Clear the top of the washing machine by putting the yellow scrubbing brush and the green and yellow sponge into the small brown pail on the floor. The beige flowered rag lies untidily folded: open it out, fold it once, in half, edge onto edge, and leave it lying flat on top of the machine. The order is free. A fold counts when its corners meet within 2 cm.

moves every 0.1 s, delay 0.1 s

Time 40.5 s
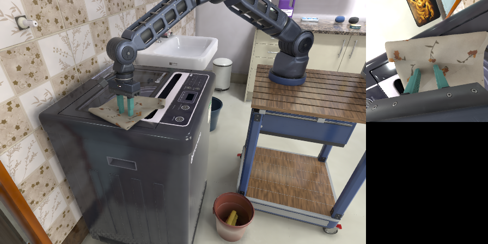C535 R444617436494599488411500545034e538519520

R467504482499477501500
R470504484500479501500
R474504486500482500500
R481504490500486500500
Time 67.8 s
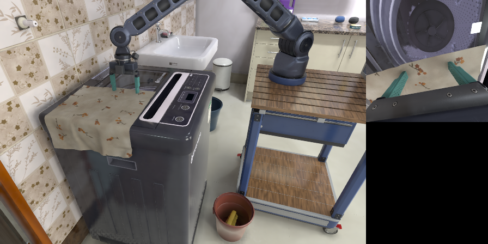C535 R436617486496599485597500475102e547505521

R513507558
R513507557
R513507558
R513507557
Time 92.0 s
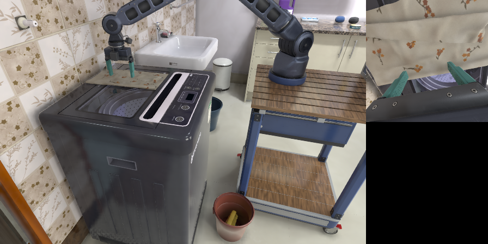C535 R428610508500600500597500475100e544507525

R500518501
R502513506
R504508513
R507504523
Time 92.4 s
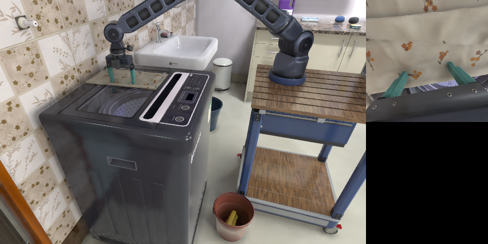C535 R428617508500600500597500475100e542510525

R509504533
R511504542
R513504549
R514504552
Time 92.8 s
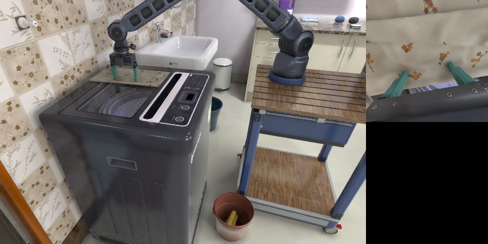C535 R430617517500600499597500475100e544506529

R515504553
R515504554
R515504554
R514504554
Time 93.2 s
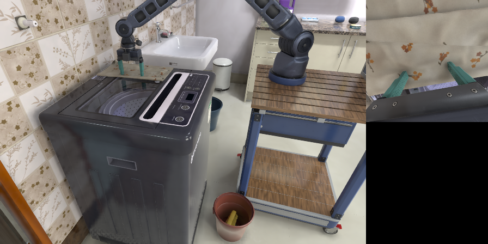C535 R435617534500600499597500475100e546500537

R514504553
R513504549
R512504543
R509504532e502495517
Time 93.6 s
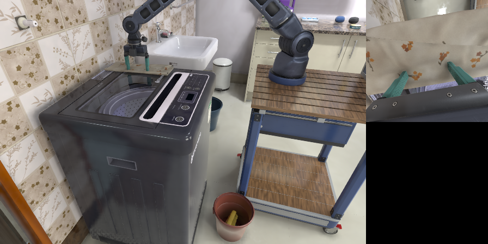C535 R440617551500600499597500475100e548496545

R506504522
R504504513
hold
hold
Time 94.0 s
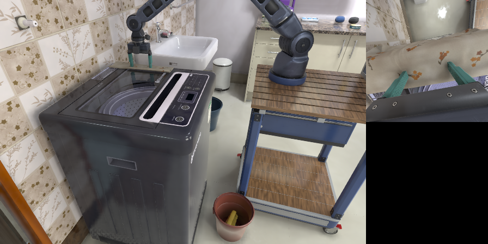C535 R442617559500600499597500475100e549494549

hold
hold
hold
hold
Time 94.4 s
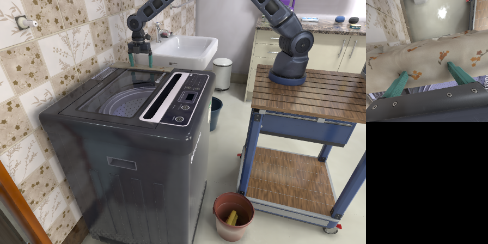C535 R442617560500600499597500475100e549494549

hold
hold
hold
hold
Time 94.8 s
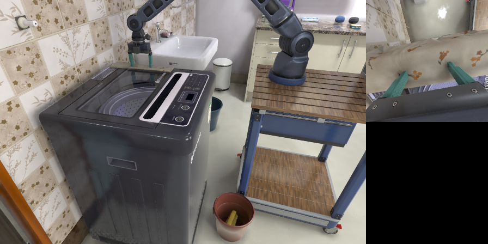C535 R442617560500600499597500475100e549494549

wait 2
R499504497
R498504491
R495504481
R493504469
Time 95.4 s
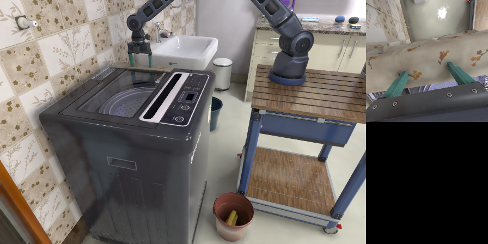C535 R442617559500600500597500475100e549494549

R490504459
R488505451500501500500
R487505448
R487505445
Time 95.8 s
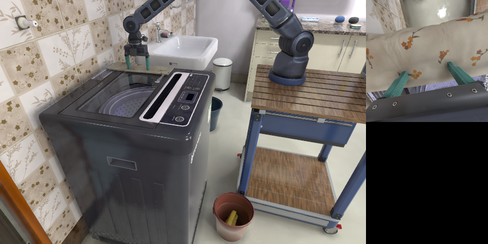C535 R439617548500600500597500475100e548496543

R487505445500500500500
R487505445
R487505445
R487505445
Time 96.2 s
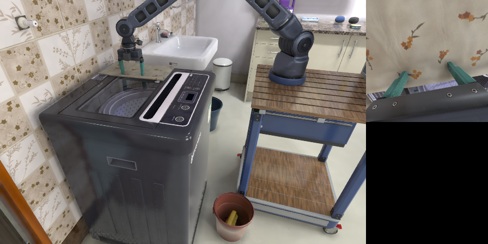C535 R435617531500600500597500475100e546501535

R486505444
R487506445
R487506445
R488506448
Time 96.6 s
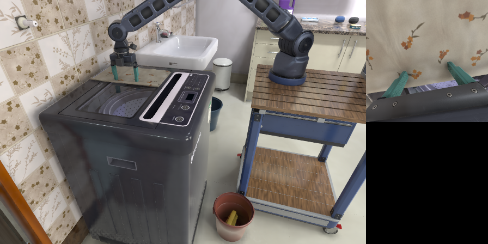C535 R430617513500600500597500475100e543507526

R489506452
R491505460500500500500
R493503471
R496498481
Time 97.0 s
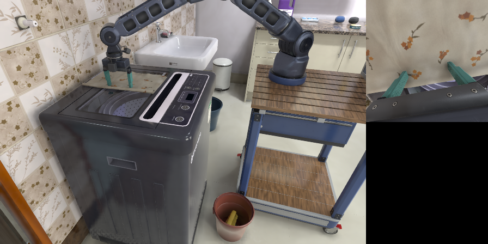C535 R426617497500600500597500475100e541514519

R498489493
R500479500500500500505
R502466509
R504458517500500500509
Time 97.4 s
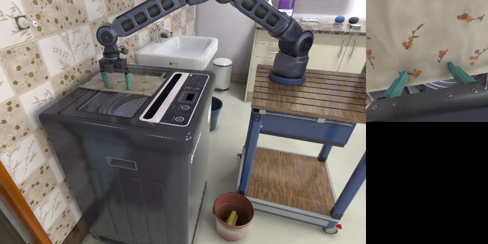C535 R425614493500600501597500475100e541516518

R507451526
R508447534
R509447540499500500500
R510449543498500500500
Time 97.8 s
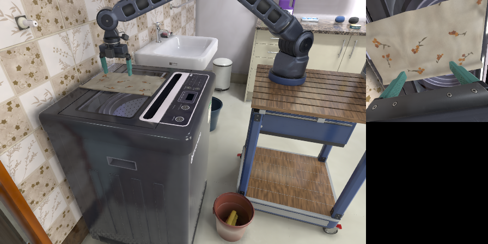C535 R427599500500600501597500475109e545507522

R512452545496500501500
R512454546495500501500
R511459544494500501500
R510465539494500501500
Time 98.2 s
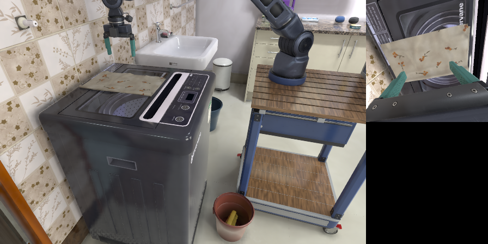C535 R430583515499600497597500475109e552495531

R507474529495500501500
R505483520
R503491510
hold
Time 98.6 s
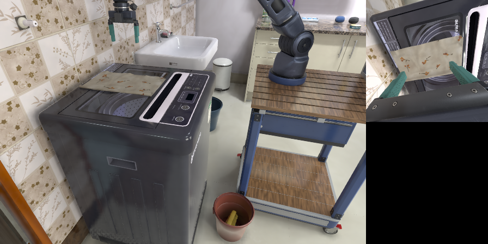C535 R433573526498600491597500475109e557488539

R501498501
hold
hold
hold
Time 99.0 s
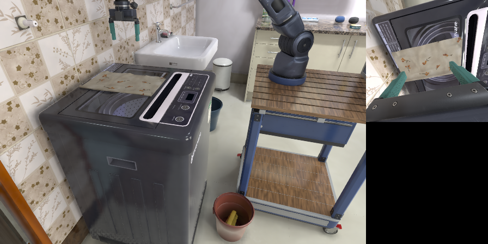C535 R434572527498600491597500475109e557487540

hold
hold
hold
hold
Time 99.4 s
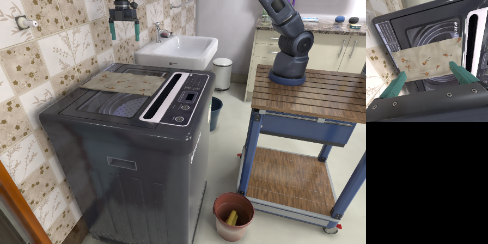C535 R434572527498600491597500475109e557487540

hold
hold
hold
hold
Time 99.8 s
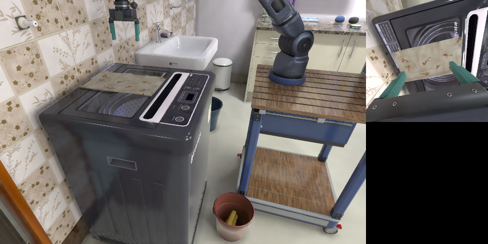C535 R434572527498600491597500475109e557487540

done
